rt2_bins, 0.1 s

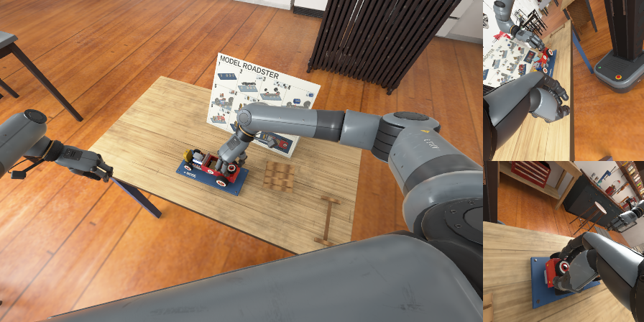R 491 -67 93, -2 0 -100, -32 95 1, 39, tips 17 19 123, 26 74 124, 6 75 124, -13 40 67. L 548 387 104, -1 1 -100, 17 98 1, 11, tips 17 -41 123, 25 -68 125, 6 -68 125, -14 -43 56. Base. Head -13 58. Camera 118 -15 735, 52 -12 -85, -22 -98 0

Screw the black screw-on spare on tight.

0 128 128 128 129 128 170 151 128 128 128 128 128 128 128 128 128 128 128 128 128 128 128 128 128 128 227 128 128 128 128 128 128 128 128 128 128 128 128 128 128 128 128 128
